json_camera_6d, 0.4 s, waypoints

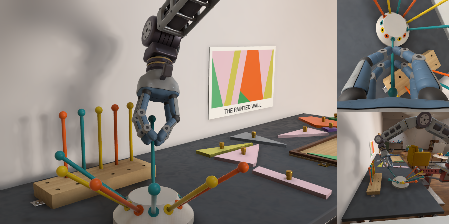R -29 53 801, -5 94 -35, -95 -15 -26, 0, tips 18 -6 146, 18 7 146, -18 10 147, -18 -11 147. Base. Camera 326, 0 -98 -18
{"arm": {"position": [-0.029, 0.053, 0.801], "rotation": [0.296, -0.317, -0.901, -0.954, -0.150, -0.261], "gripper": 0.000, "thumb": [0.018, -0.006, 0.146], "index": [0.018, 0.007, 0.146], "middle": [-0.018, 0.010, 0.147], "ring": [-0.018, -0.011, 0.147]}, "base": [0.000, 0.000, 0.000]}

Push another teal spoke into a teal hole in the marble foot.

{"arm": {"position": [-0.029, 0.062, 0.794], "rotation": [0.297, -0.317, -0.901, -0.954, -0.150, -0.261], "gripper": 0.000, "thumb": [0.018, -0.005, 0.145], "index": [0.018, 0.003, 0.144], "middle": [-0.018, 0.004, 0.145], "ring": [-0.018, -0.006, 0.144]}, "base": [0.000, 0.000, 0.000]}
